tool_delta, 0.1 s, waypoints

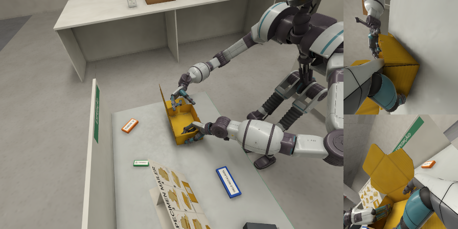R 7 821 886, 36 19 -91, -93 -3 -38, 83, tips 21 -14 152, 21 123 154, 9 54 93. L 13 871 651, -72 65 -24, 25 -8 -97, 3, tips 21 -46 152, 30 -70 153, 6 -69 152. Base. Camera 904, -6 71 70, 100 8 0

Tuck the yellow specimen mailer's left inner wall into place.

R499500501499500501502t500500500i501507498m500500499 L500504501523500473497t503473488i500516494m501505497 B500500500
